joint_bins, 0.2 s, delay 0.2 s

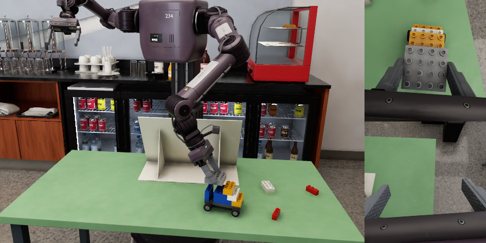R joints 90 128 -61 136 -66 29 -95, 345 -395 545, 60 28 -75, 46 -89 4, 110. L joints 69 35 -112 68 -76 -27 49, 455 382 120, -7 53 -84, 99 12 -1, 63. Torso joints 859. Base. Camera 1428 721 633, -86 -42 -29, -44 90 1

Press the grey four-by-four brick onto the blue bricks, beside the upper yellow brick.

128 128 128 128 128 128 128 255 126 126 128 124 130 128 127 120 128 128 128 128
